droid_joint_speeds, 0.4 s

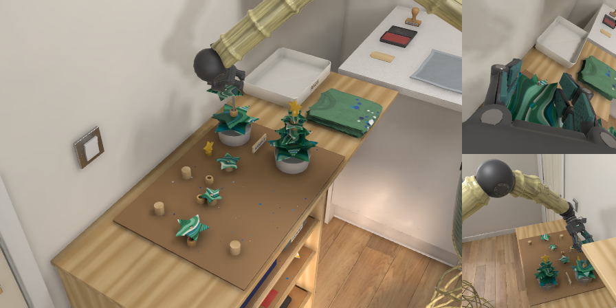R joints 120 -3 28 77 103 76 132, 910 -113 240, 25 -70 -67, -94 -33 0, 66. Torso joints 805. Camera 98 1034 1151, 44 -62 -65, -83 -56 -3

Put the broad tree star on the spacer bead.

[-0.13, 0.00, -0.03, -0.33, 0.33, 0.40, 0.19, 0.46, 0.000]
